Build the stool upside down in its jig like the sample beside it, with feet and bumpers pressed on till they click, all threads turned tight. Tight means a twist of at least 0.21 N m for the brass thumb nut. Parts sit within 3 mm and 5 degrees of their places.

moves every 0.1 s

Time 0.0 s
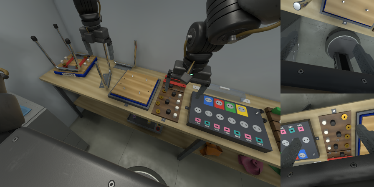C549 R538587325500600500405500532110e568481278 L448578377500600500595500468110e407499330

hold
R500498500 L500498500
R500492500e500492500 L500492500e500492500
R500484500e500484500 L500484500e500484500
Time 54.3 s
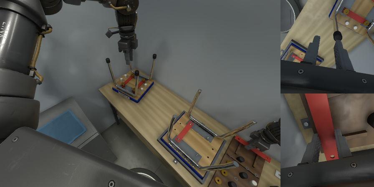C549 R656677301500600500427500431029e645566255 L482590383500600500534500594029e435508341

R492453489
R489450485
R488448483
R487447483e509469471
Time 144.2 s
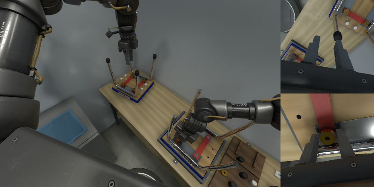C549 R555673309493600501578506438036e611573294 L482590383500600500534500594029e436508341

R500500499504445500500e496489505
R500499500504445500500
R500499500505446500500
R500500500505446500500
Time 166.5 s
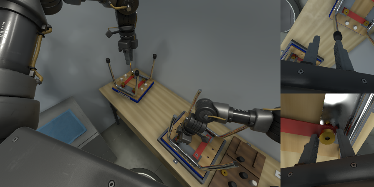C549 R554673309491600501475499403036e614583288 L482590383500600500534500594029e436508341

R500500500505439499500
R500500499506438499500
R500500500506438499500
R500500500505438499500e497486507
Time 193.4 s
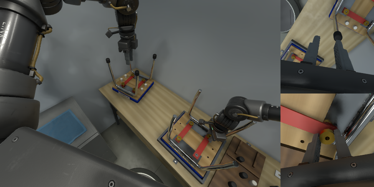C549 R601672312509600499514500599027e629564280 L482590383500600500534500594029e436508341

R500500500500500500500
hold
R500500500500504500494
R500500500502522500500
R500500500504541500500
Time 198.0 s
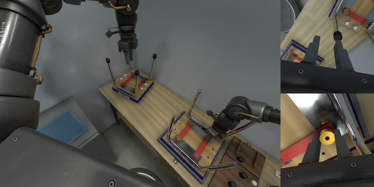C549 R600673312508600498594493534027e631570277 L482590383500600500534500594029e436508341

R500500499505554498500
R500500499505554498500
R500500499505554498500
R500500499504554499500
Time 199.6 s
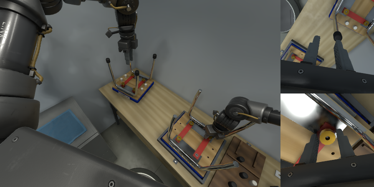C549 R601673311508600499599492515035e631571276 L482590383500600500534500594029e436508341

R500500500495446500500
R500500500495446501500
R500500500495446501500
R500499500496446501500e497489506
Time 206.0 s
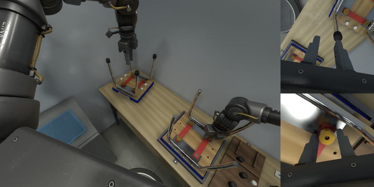C549 R601673311509600499599491506036e631572276 L482590383500600500534500594029e436508342

R500500500496446501500
R500500500496446501500
R500500500495447501500e497487507
R500499500495446501500
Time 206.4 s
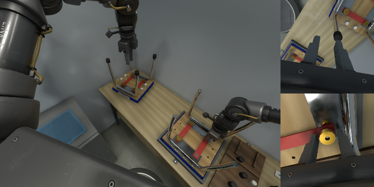C549 R601673312508600499566495575036e630568278 L482590383500600500534500594029e436508342

R500499500495446501500
R499500500496449500487
R500500500497467500500
R500500500499488500500
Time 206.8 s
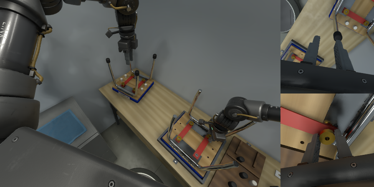C549 R601673311509600499514500599027e629565280 L482590383500600500534500594029e436508341

hold
R500500500500504500500
R500500500502522500500
R500500500504542500494
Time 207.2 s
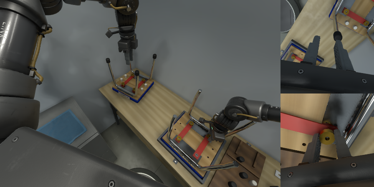C549 R601673311508600498534499594027e629565280 L482590383500600500534500594029e436508341

R500500500505552499500
R500500500506554499500
R500500500506554498500
R500500500506554498500e502506496
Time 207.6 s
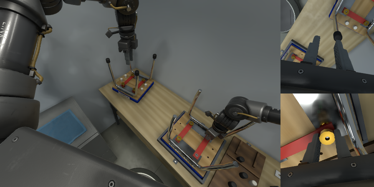C549 R601673311508600498586494551027e631570277 L482590383500600500534500594029e436508341

R500500500505554498500
R500500500505554498500
R500500500505554498500
R500500500505553498500
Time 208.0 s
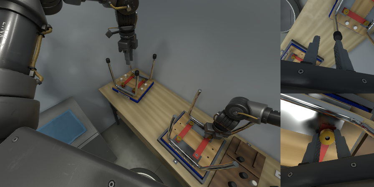C549 R601673311508600499594492467027e631573275 L482590383500600500534500594029e436508341

R500500500505555498500
R500500500504551499510
R500500500503532499509
R500500499501512499500
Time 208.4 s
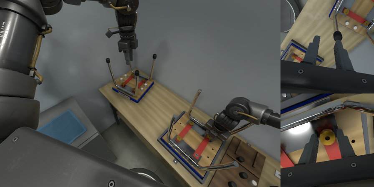C549 R601673312508600499560494420036e632577273 L482590383500600500534500594029e436508341

hold
R500500500500497500500
R500500500498478500500
R500500500496458501500e499490505
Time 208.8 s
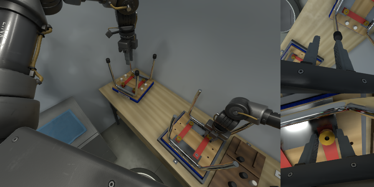C549 R601673311509600499575493434036e632576274 L482590383500600500534500594029e436508342

R499500500495448501500
R500499501496446501500
R500500500496446501500
R500500500496446500500
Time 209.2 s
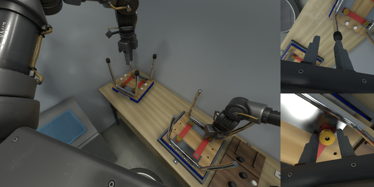C549 R601674312508600499599492506036e631572276 L482590383500600500534500594029e436508342

R500500499495446500500
R500499500495447500500e497488507
R500499500495446501500
R500500500495446501500
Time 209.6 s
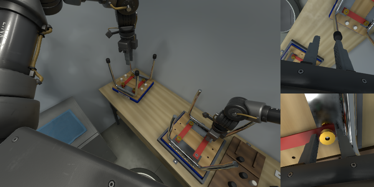C549 R601673311509600499566495575036e630568278 L482590383500600500534500594029e436508341

R500500500495446501500
R500500500496450501487
R500500499497468501500
R500500500499487500500
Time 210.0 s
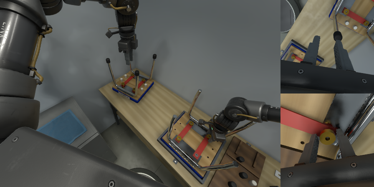C549 R601674311508600499515500599036e629565280 L482590383500600500534500594029e436508342

hold
hold
hold
hold
hold
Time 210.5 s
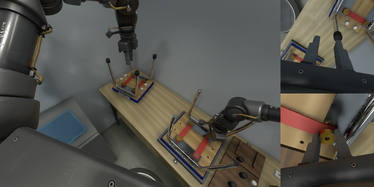C549 R601674312509600499514500599028e629565280 L482590383500600500534500594029e436508342

R500500500501504500493
R500500500502522500504
R500500500504541500500e502505497
R500500500505552499500
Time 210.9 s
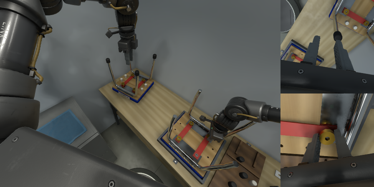C549 R601673312508600499551497586028e630566279 L482590383500600500534500594029e436508341

R500500500505554499500
R500500499505555499500
R500500500505554498500
R500500500505554498500
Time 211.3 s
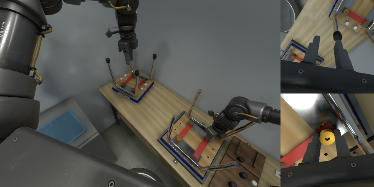C549 R601673311508600498597493524027e631570277 L482590383500600500534500594029e436508341

R500500499505554498500
R500500499505554498500
R500500499505554498500e500505498
R500500499505554499500
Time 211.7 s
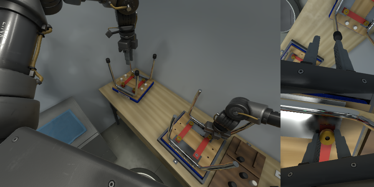C549 R601673311508600499586493449027e632574274 L482590383500600500534500594029e436508341

R500500499504551499510
R500500499502532499508
R500500499500512499500
R500500500500502500500
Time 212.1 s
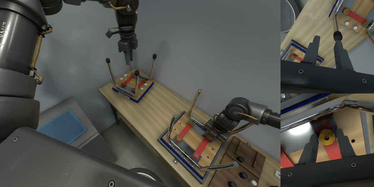C549 R601674311509600499560494420035e632576274 L482590383500600500534500594029e436508342

hold
R500500500
hold
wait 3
R500500500498478500500
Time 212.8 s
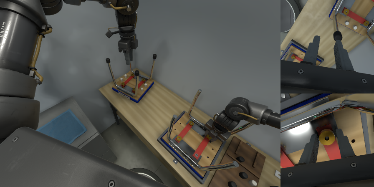C549 R601674311508600499562494422035e632576274 L482590383500600500534500594029e436508341

R500500500496457500500
R499499500496447501500
R499499500496446501500
R500500500495446501500
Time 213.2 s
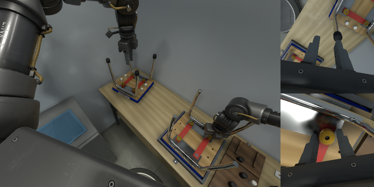C549 R601674311508600499597492476035e632574275 L482590383500600500534500594029e436508341

R500500500495446501500e497489507
R501500500495445500500
R500500500496446501500
R499500500496446501500
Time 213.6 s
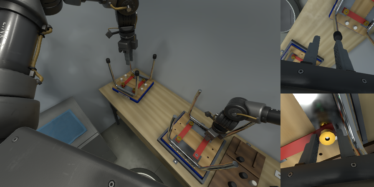C549 R601674311508600499580494560035e630570277 L482590383500600500534500594029e436508341

R500499500496446501500
R500499500495446501500
R500500500495449500487e495490508
R500500500497467500500
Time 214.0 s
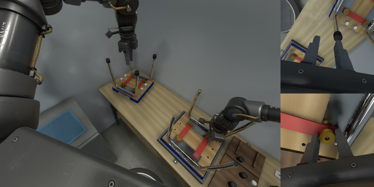C549 R601674312509600499519500598029e629566280 L482590383500600500534500594029e436508342

hold
hold
R500499500501504500500
R500500500502522500494
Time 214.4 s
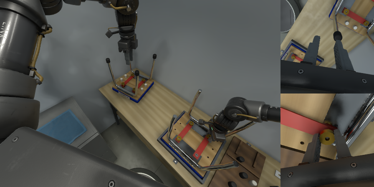C549 R601674311509600499519500598027e629565280 L482590383500600500534500594029e436508341

R500500500504542500500
R500500500505552499500
R500500500506554499500e504509493
R500500500506554498500
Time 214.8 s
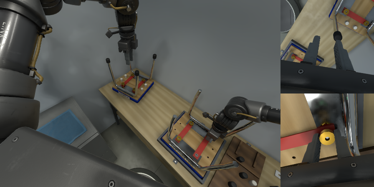C549 R601674311507600498580495560027e630569278 L482590383500600500534500594029e436508341

R500500500506555498500
R500500500506554498500
R500500500505554498500e502506496
R500500499505554498500
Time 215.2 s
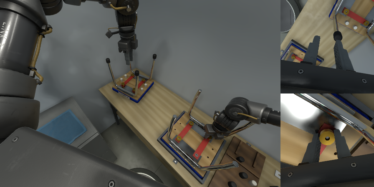C549 R601674312508600499599492485027e631573276 L482590383500600500534500594029e436508342

R500500499505554498500
R500500499505553498500
R500500499504551499510
R500500500502533499509
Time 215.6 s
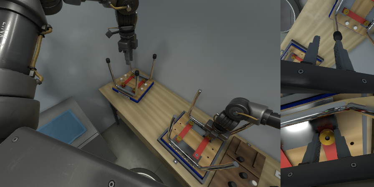C549 R601674311508600499563494423027e632576273 L482590383500600500534500594029e436508341

hold
R500500500500502500500
R500500500500497500500
R500500500498478500500
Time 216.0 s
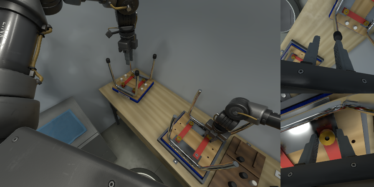C549 R601674311509600499563494423036e632577273 L482590383500600500534500594029e436508341

R500500500496458500500
R500500500495448501500e499488506
R500499500496446501500
R500499500496446501500
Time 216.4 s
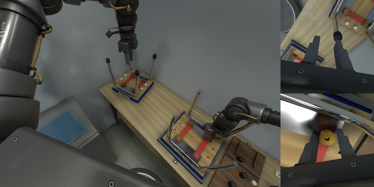C549 R601674312509600499599491486036e631573275 L482590383500600500534500594029e436508341

R500500499495446501500
R500500500495446501500
R500499500496446500500
R499500500496445501500
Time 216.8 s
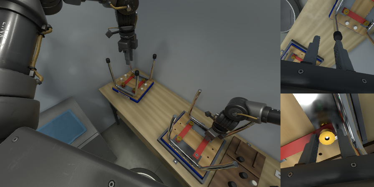C549 R601674312509600499585493552036e631570277 L482590383500600500534500594029e436508341

R500500500495446501500e496487508
R500500500495446501500
R500499500496450500487
R500500500497467500500
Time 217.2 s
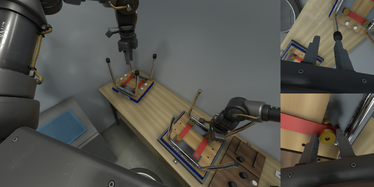C549 R601673311509600499525499597035e629565280 L482590383500600500534500594029e436508341

R500500500499487500500
R500500500
R500500500500504500500
R500500500502522500494
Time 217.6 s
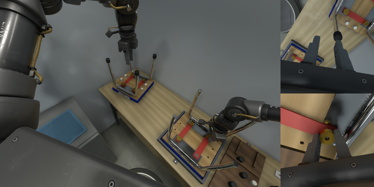C549 R601673311509600499519500598027e629565280 L482590383500600500534500594029e436508341

R500500500504542500500
R500500500505552499500
R500500500506554499500
R500500500506554498500
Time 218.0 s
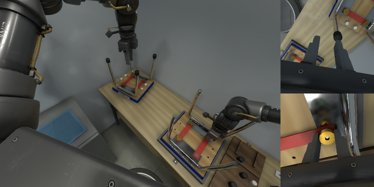C549 R601673311508600498580495560027e630569278 L482590383500600500534500594029e436508341

R500500500506554498500
R500500500506554498500e502507495
R500500500505554498500
R500500500505554498500
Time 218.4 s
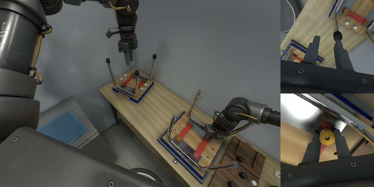C549 R601674311508600498599492486027e631573276 L482590383500600500534500594029e436508342

R500500500505554498500
R500500500505555498500
R501500500504551499510
R501500500503533499509
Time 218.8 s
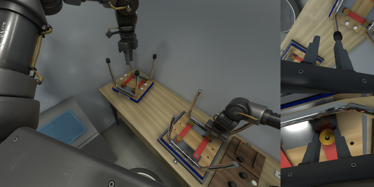C549 R601674312508600499563494423028e632577273 L482590383500600500534500594029e436508342

hold
hold
R499500500499496500500
R499500500498478500500e499494504
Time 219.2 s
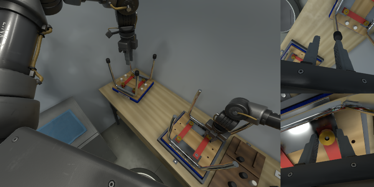C549 R601674311508600499564494423036e632577273 L482590383500600500534500594029e436508342

R500500500496458500500
R500500500495448501500
R500500500495447501500
R500500499496446501500
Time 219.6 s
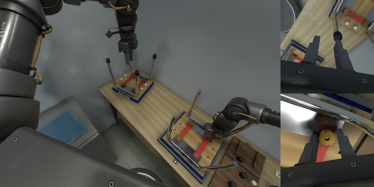C549 R601674311509600499599491486036e631574275 L482590383500600500534500594029e436508341

R500500500496445501500e499489505
R500499500495446501500
R500499500496449500487
R499500500497468500500
